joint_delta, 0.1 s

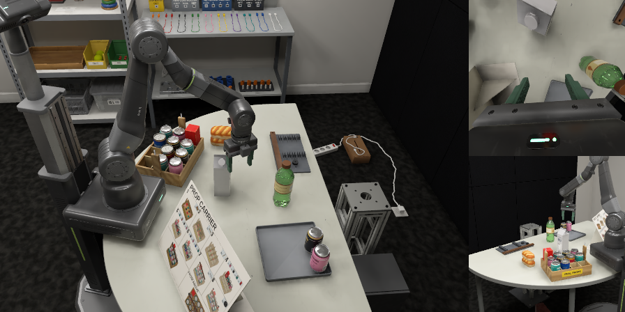R joints -29 28 98 1 54 -101, 459 145 245, -1 1 -100, 77 64 0, 71. Torso joints 478. Base. Camera 649 -879 1184, -15 74 -65, 98 22 2

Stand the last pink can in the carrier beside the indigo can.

R569546425496527438503 B500500500
